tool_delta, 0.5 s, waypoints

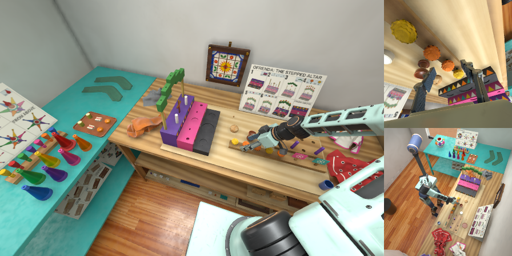R 298 676 426, -34 89 31, -67 0 -75, 76. Base. Camera 751, 0 79 62, 100 0 0

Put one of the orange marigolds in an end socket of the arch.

R500500499500500500456 B500500500
